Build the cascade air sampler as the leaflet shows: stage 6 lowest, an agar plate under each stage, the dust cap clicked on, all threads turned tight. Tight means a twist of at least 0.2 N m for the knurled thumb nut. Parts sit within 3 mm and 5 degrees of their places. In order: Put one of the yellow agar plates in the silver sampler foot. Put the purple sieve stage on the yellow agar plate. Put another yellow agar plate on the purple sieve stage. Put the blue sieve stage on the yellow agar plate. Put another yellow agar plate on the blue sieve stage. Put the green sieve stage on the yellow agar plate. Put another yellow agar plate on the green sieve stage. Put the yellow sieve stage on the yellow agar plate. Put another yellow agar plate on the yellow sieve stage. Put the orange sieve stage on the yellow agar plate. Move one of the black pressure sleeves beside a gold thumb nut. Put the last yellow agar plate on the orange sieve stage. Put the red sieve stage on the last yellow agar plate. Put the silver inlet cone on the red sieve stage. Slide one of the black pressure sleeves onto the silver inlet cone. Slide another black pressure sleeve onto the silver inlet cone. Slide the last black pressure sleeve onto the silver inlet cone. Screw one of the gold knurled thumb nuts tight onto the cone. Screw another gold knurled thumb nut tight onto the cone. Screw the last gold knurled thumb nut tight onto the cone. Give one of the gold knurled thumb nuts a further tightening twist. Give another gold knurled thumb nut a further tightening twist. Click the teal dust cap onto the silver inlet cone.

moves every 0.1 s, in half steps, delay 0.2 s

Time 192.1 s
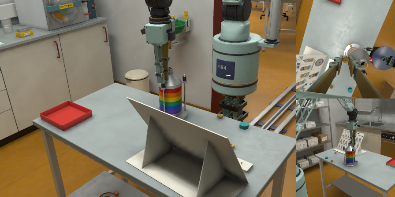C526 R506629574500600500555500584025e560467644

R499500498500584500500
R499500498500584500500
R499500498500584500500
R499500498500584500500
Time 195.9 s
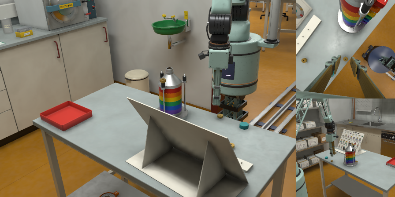C526 R568662576499600501515499599044e586471624

R503518501
hold
hold
hold
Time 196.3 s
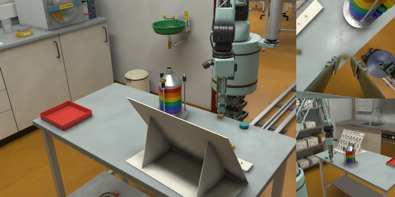C526 R572670576499600501505499600044e586477618

R501514497
R503528497
R503538497
R502536499
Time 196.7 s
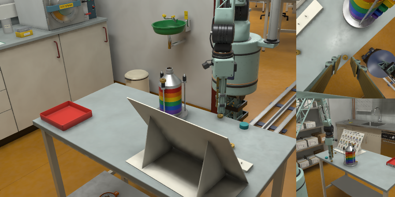C526 R572671576500600500506500600044e586477618

R500530500
R500522500498500501472
hold
hold
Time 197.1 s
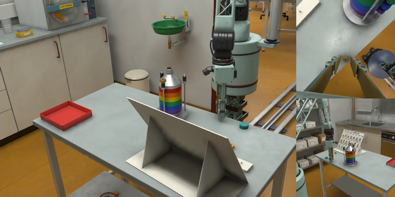C526 R572678575500600501506499600044e585483613

R500500500
hold
hold
hold
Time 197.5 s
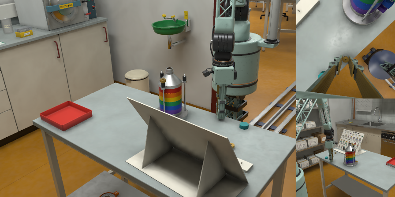C526 R572679576500600500506500600024e584483612

hold
R500484500
R500466500
R500440500
R500426500
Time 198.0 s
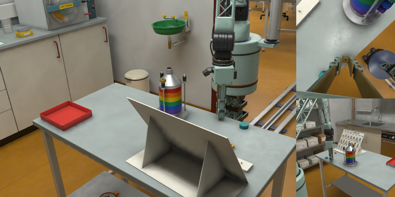C526 R572678575500600500506500600024e585483613

R493406503502492499500
R486400503502482499500
R482418505502458499500
R484448504502436499500
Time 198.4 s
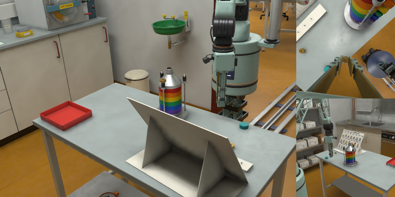C526 R571661576499600499502501600024e588472623

R482466505502424499500
R481466505502422499500
R479466506500420500500
R479466506501420502500
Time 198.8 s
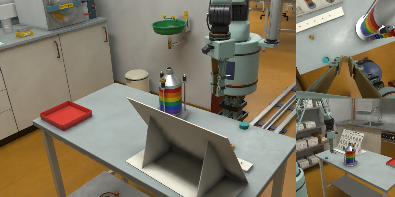C526 R568650577500600500458501591024e588464633

R477466507501422502500
R478466509503422501500
R477468507502422499500
R479468506500422500500
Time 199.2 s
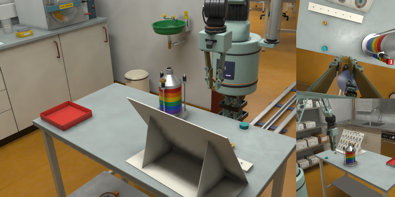C526 R563643578500600500416500554024e587460638

R477468507500422500500
R476468509501420502500
R475470507501420502500
R475474507501422502500
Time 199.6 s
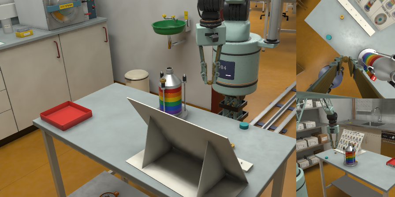C526 R559637580501600499400501507024e586457644

R473476508500422500500
R473476508500422500500
R473478508500422500500
R471480509501422502500
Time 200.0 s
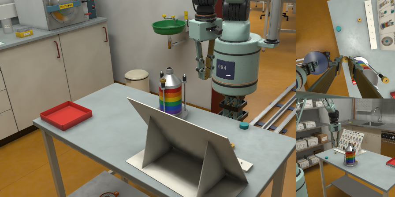C526 R553631582501600500416500446024e585454648

R469482510501420502500
R469482510501420502500
R469486510501422502500
R468488510501422502500
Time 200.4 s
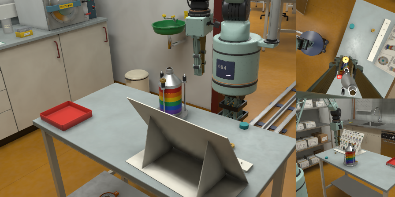C526 R547626583501600500458500409024e583453652

R466488511500422500500
R466490511500420500500
R464492512501422502500
R464494512501424502500
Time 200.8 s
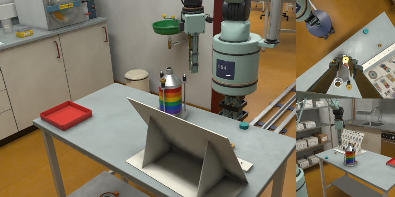C526 R541624585501600500513500401024e581452654

R468496510501432502500
R471498509501444502500
R481500505501460502500
R489500504501476502500
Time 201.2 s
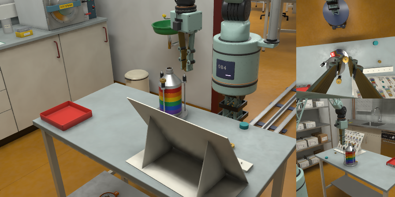C526 R534623588501600500561500421024e577452656

R496500501500488500500
R498500501500496500500
hold
R500500500
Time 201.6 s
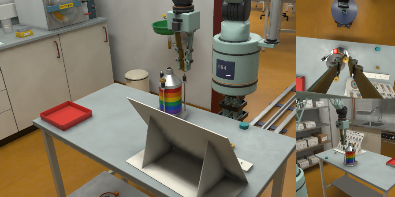C526 R532623588500600500573500432024e576453656

hold
R502504499
R500510500
R500514500
R500514500
R500514500
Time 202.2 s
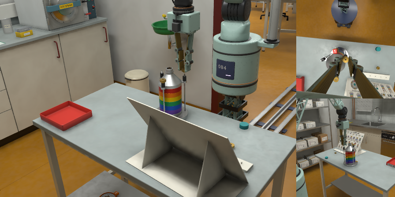C526 R532624588500600500573500431024e576453656

R500514500
R500512500
R500510500
R500506500
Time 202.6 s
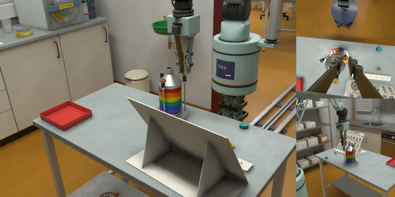C526 R532627588500600500573500431024e575454654

hold
hold
R501502502500534500500
R501502502500568500500
R501502502500584500500
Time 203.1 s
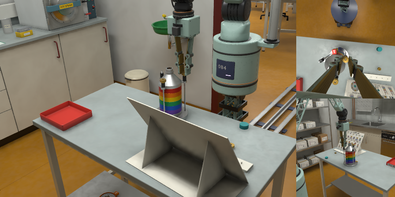C526 R532628588500600500573500431024e574455654

R500502500500584500500
R500502500500584500500
R500502500500584500500
R500502500500584500500
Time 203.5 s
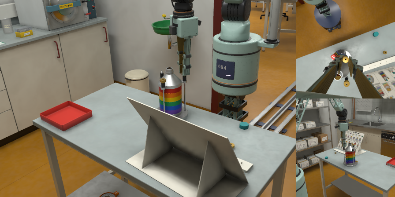C526 R532628589500600500528500404024e574455654

R500502500500584500500
R500502500500584500500
R500502500500584500500
R500502500500584500500
